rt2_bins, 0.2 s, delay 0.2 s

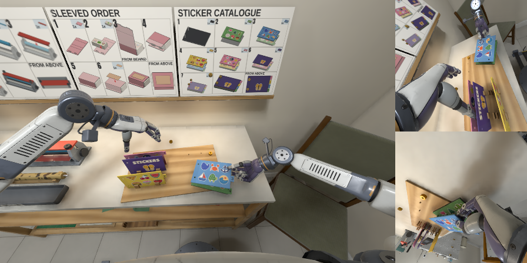R 424 -164 71, 6 99 -11, -6 -10 -99, 0, tips 15 39 124, 24 52 125, 6 52 125, -10 42 56, -22 41 51. L 457 190 233, 0 0 -100, -41 91 0, 96, tips 15 12 123, 21 -106 124, 4 -106 125, -13 -107 122, -28 -104 102. Base. Head -3 45. Camera 131 -3 623, 70 -3 -71, -4 -100 0

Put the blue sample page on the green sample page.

0 128 128 125 128 128 128 255 128 128 128 128 128 128 128 128 128 128 128 128 128 128 128 128 128 128 128 128 128 0 128 128 128 128 128 128 128 128 128 128 128 128 128 128 128 128 128 128 128 128
